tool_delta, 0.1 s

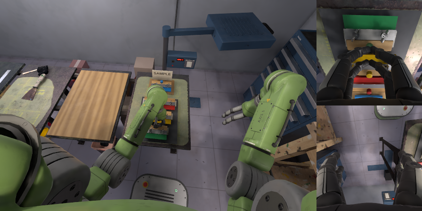R 374 576 276, 0 100 0, -99 0 17, 126, tips 18 -74 147, 18 74 147, -18 74 147, -18 -74 147. L -6 722 342, 0 100 0, -99 0 10, 0, tips 19 8 146, 18 -4 145, -18 -6 147, -18 6 147. Base. Camera 780, 0 85 53, 100 0 0

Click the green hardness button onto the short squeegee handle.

R499500500500500500500 L502501518500500500500t500493497i500508498m500510496r500490496 B500500500
